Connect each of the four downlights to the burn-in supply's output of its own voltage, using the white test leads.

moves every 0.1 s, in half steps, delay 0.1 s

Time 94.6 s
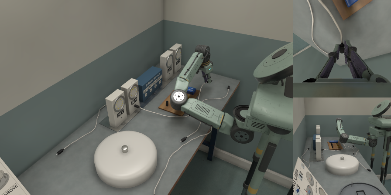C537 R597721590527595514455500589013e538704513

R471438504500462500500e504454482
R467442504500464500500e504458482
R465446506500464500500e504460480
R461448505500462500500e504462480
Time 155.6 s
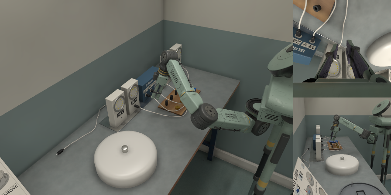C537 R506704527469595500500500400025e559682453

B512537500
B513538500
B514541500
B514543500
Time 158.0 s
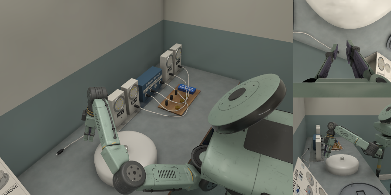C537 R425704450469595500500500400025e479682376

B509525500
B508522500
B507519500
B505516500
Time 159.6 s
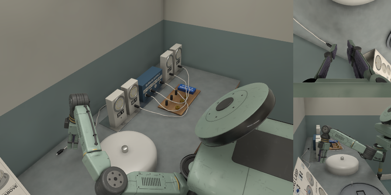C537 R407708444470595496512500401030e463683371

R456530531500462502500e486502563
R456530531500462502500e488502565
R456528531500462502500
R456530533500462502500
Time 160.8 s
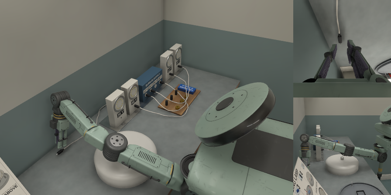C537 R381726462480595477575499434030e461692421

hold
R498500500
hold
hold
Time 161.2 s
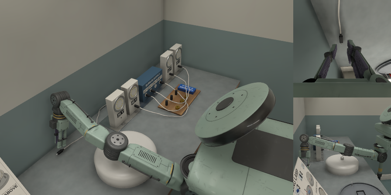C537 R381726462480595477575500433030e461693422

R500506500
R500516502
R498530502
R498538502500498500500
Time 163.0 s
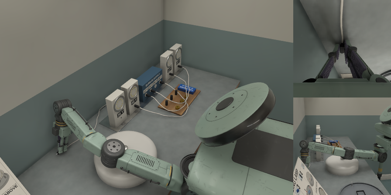C537 R380738463480595477575500434014e458698417

hold
hold
hold
hold
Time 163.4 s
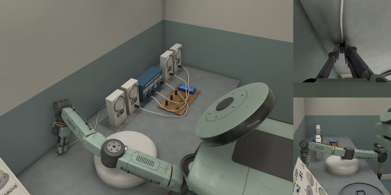C537 R380738463480595477575500434013e458698417

R500486496
R501468494
R502442486500502500500
R502422480500506500500
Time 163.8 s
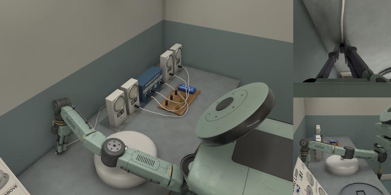C537 R380734462480595477575500434013e458697417

R502410468500512500500
R499406460500516500500
R498408453498518500500
R498410451498520502500e515452478
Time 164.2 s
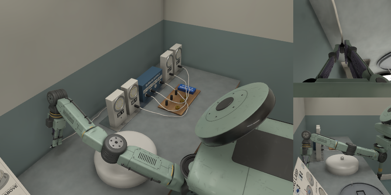C537 R380718456478595479570500428013e460689415

R498412447493520507500e515452460
R497412441488520515500e513452443
R497416441488520517500e514456437
R496416439488520517500e518456436
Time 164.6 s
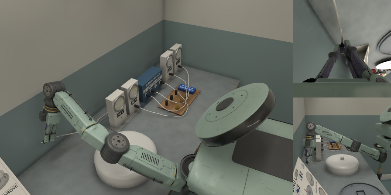C537 R380697444468592478557500418013e463679407

R498418437490520517500e519460430
R502418434490520517500e517470426
R505422430492520517500e516480419
R505424428492520517500e518486420
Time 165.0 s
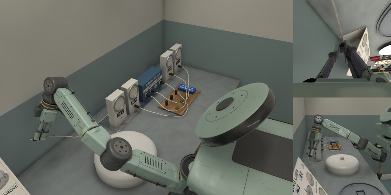C537 R380680431454586477545500411013e467671393

R507426424492520517500e520488420
R512430423494520517500e520490420
R514434423494520515500e518504422
R516436421496520516500e517508426
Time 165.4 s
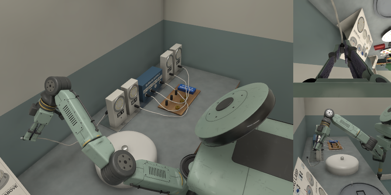C537 R382666417442579480532500405013e471668376

R516438417496520514500e526504425
R518440418496520514500e525508431
R518444422496516514500e520514440
R517450426498512514500
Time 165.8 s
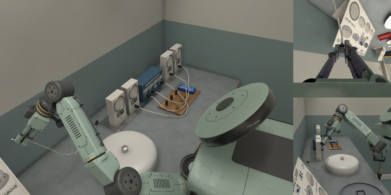C537 R386652398430571489516500401013e475669361

R513460441499506510500
R509472459499502506500
R504486480498500504500
R501496494
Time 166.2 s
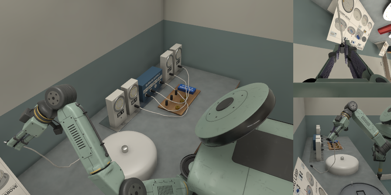C537 R388644387425566491512500401013e479671352

R500500500500500500500
hold
hold
hold
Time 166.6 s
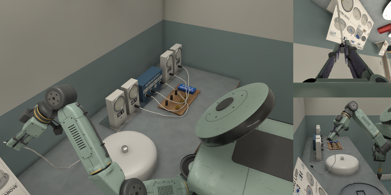C537 R388644387425566491512500401013e479671352

hold
hold
hold
hold
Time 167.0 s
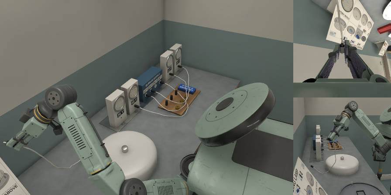C537 R388644387425566491512500401013e479671352

B499495500
B499487500
B498477500
B497470500
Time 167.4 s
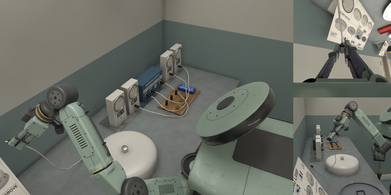C537 R390644389425566491512500401013e480671353

B496465500
B495462500
B495461500
B496462500
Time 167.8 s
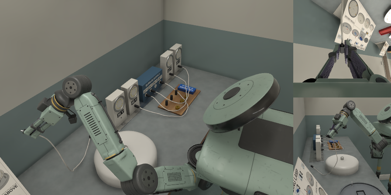C537 R398644402425566491512500401013e488671365

B496465500
B497469500
B497476500
B498484500
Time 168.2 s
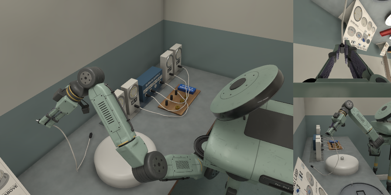C537 R407644414425566491512500401013e497671377

B499492500
hold
hold
hold
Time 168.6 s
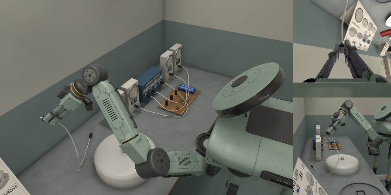C537 R408644416425566491512500401013e499671381

hold
hold
hold
hold
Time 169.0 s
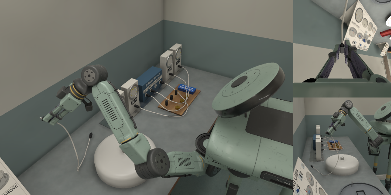C537 R408644416425566491512500401013e499671381

hold
R510506513500500498500
R521512529
R536520551500504496500
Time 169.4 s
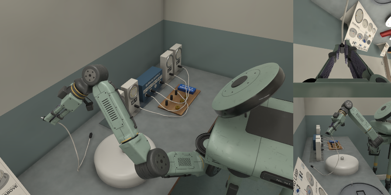C537 R409644417425566491512500401013e499671381

R550528569501508492500
R557532580501510490500e493504505
R560536584501514490500e493504507
R562536584499516490500e489506511
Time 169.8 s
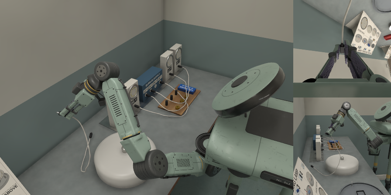C537 R418650430428569495508500400013e498672381

R562536584499516490500e484508516
R562534586501516488500e483506522
R562534586501516488500e483506526
R562536584499516490500e480506528
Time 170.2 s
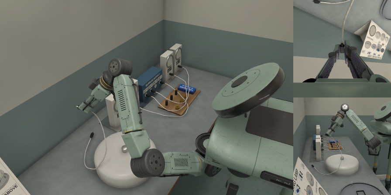C537 R433658450433574503495500400013e495674384

R562536586499518490500e480504532
R562536586499518490500e481502536
R560534584499516490500e481502540
R564536587499516490500e480502544
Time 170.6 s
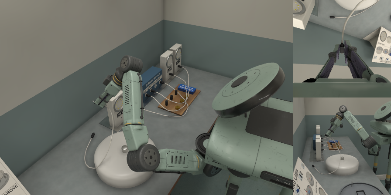C537 R444664465438578509485500401013e491675390

R562534586499516492500e482500548
R560534586497516492500e483498552
R560532586497516492500e485498555
R560532588499518492500e487498559
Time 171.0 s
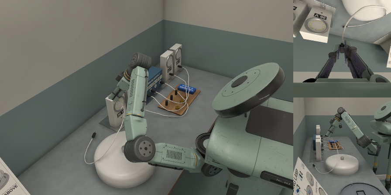C537 R458672485445582515473499404013e488674400

R560530588499518492500e488498561
R556530588499516492500e492498565
R557530590497516492500e495498570
R555530590497516494500e497498572
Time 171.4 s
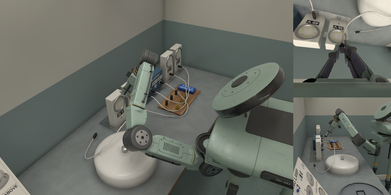C537 R469678501451585520463500407013e485673413

R555528590499516494500e499498574
R555528590499516494500e503500575
R557530592497516492500e506502579
R557528590497516494500e510504580
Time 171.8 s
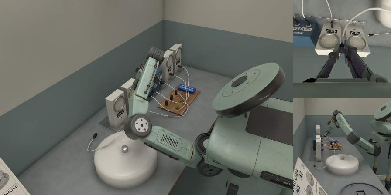C537 R481684520457587523453500412013e486673429

R556528588497514494500e514504580
R556528588499510494500e520504581
R555528590499506494500e526504584
R555528590497502496500e533506589
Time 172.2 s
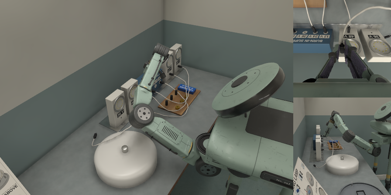C537 R493690539464590524445500417013e489673447

R556528588497500496500e537508589
R555532590497500494500e543512588
R554534587497500494500e546518584
R550542585497500492500e548524583
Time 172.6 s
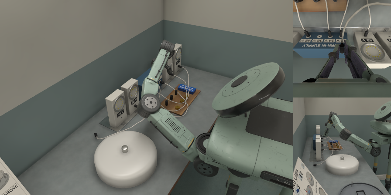C537 R506698560469593520444499417013e497675466

R546552580495500489500e547528576
R541568572495500491500e540536565
R534578565e530540554
R528588554e515544540
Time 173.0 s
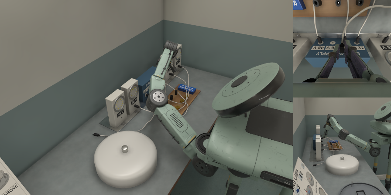C537 R516709576474595517444499417013e507681482

R519584541e505542527
R511574528e500536518
R506552517
R503526508
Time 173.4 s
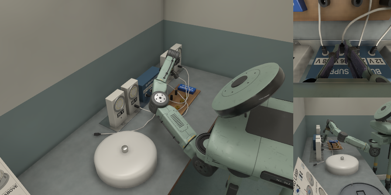C537 R519724583474595517444499417013e510689489

hold
R500500500
hold
hold
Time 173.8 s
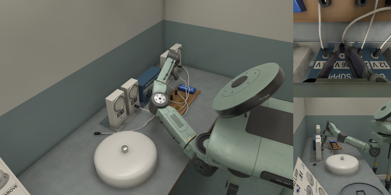C537 R520728584474595517444500417013e510691490

hold
R494500503500500498500
R487500506
R487500506
R491500507
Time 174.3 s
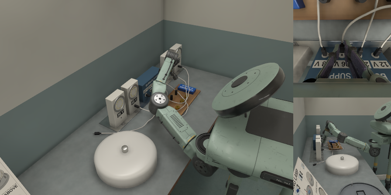C537 R518728585475595517444500417013e510691490

R491500507
R491500507500500502500
R489500507
R485500510501500504500
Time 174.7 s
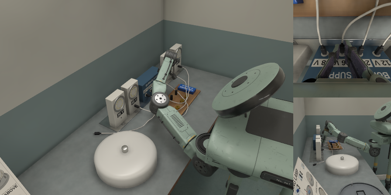C537 R517728586475595517444500417013e510692491

R480502512503500504500
R476502515505500505500
hold
hold
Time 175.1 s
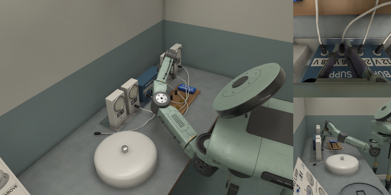C537 R516727587475596516444499417013e512692492

hold
hold
R483504510507500507500
hold
hold
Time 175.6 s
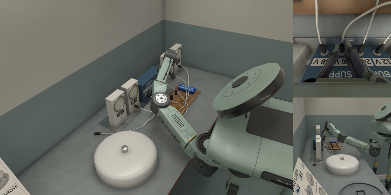C537 R516728587475595517444499417013e511692492

hold
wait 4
R485502510
hold
hold
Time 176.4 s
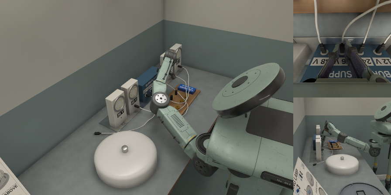C537 R515728587474595517444500417013e511692491

R485502510
R483502510
hold
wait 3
R483502510
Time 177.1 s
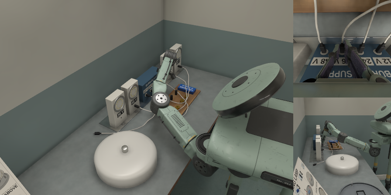C537 R515728587474595517444500417013e511692492

hold
hold
R491502505504500502500
R500500500500500500500
R502500498500500498500
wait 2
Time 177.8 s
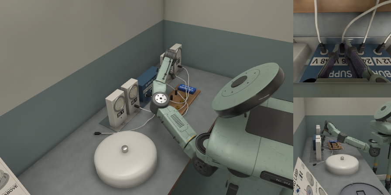C537 R515728587475595517444500417013e511692491

R500500500500500500515
R498500500
hold
R502498498
